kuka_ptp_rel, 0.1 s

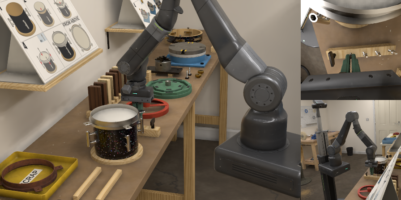R joints -17 45 94 0 41 -95, 526 73 902, 0 0 -100, 93 37 0, 4. Torso joints 509. Base. Camera -594 1350 1618, 60 -72 -36, -78 -63 -3

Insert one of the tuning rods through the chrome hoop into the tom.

PTP_REL {A1 0.05, A2 -0.91, A3 -0.14, A4 0.00, A5 1.05, A6 -0.05}
GRIP(0.4)
